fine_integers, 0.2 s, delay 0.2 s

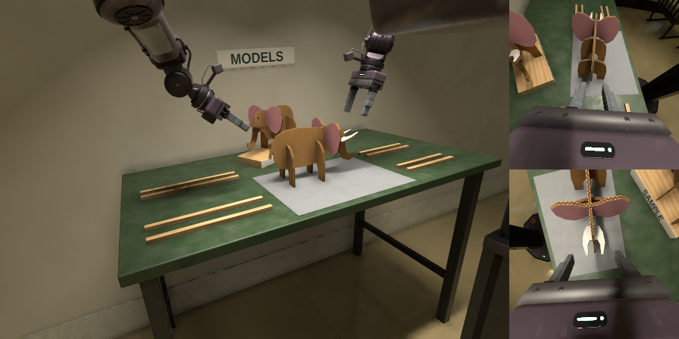R 479 -218 206, 6 34 -94, 99 -15 1, 77. L 529 159 204, -12 -76 -64, -99 15 0, 30. Base. Camera -210 461 363, 86 -38 -35, -43 -90 -7
47851,-21811,20593,-21923,-18882,-3922,7741,52920,15852,20436,15518,-18027,7215,2981,0,0,0

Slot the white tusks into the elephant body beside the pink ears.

47739,-23086,21354,-21921,-18885,-3859,7741,52965,15871,20349,15511,-18024,7207,2981,5,5,1
